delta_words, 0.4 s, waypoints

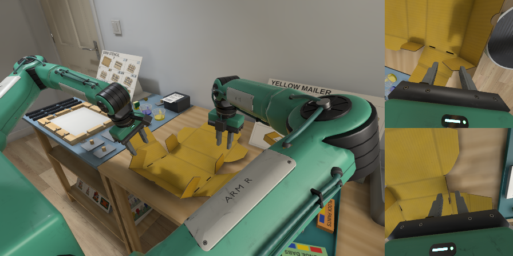R 104 439 594, 1 100 0, 82 -1 -57, 29. L -196 433 581, 15 96 21, -55 26 -80, 50. Base. Camera 562, -1 53 85, 100 2 0

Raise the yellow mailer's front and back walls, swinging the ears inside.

R left 11 down 11 near 6 tipaway 0 close 29 L left 13 down 28 near 14 tipaway 0 B500500500
